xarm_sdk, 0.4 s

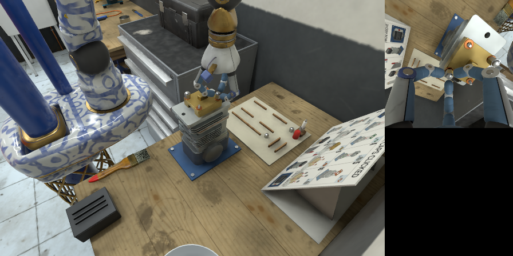R 294 -335 260, 0 1 -100, -2 100 1, 20, tips 0 -18 133, 15 9 132, -16 9 133. Base. Camera -11 -678 622, 36 58 -73, 82 -57 -4
arm.set_servo_cartesian([293.9, -335.0, 259.7, 179.7, 0.1, -179.0])
arm.set_gripper_position(122)
arm.move_thumb(0.0, -18.1, 132.7)
arm.move_index(15.4, 9.1, 132.3)
arm.move_middle(-16.1, 9.0, 132.8)
base.move(0.0, 0.0, 0.0)

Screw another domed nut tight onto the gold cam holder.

arm.set_servo_cartesian([293.8, -335.2, 259.3, 179.7, 0.1, -183.0])
arm.set_gripper_position(53)
arm.move_thumb(0.0, -12.8, 132.7)
arm.move_index(11.4, 7.1, 132.3)
arm.move_middle(-9.9, 5.6, 132.9)
